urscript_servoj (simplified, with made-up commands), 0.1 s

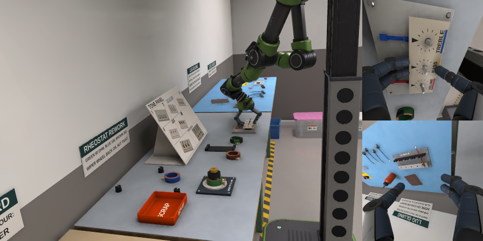R joints 42 -16 119 -46 -58 -104, 340 -558 230, 31 -39 -87, 23 91 -33, 74, tips 0 -46 145, 12 45 147, -12 45 146. L joints -50 27 39 34 -99 45, 304 -159 21, -13 1 -99, -99 0 13, 45, tips 0 31 129, 12 -31 130, -12 -31 131. Torso joints 836. Base. Camera 125 1587 572, 30 -91 -28, -96 -28 -9
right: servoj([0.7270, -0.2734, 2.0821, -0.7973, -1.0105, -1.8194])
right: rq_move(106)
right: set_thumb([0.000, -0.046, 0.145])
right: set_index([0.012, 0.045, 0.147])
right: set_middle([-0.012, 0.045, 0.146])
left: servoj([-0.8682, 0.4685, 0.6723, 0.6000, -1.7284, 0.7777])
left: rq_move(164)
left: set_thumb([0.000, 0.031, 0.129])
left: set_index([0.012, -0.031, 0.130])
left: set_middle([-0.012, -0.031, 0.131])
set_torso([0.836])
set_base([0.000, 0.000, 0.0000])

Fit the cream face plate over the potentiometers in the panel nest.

right: rq_move(46)
right: set_thumb([0.000, -0.064, 0.147])
right: set_index([0.012, 0.064, 0.148])
right: set_middle([-0.012, 0.061, 0.148])
left: servoj([-0.8684, 0.4690, 0.6698, 0.5993, -1.7260, 0.7770])
left: rq_move(195)
left: set_thumb([0.000, 0.024, 0.127])
left: set_index([0.012, -0.025, 0.129])
left: set_middle([-0.012, -0.026, 0.130])
set_base([0.000, 0.000, -0.0001])
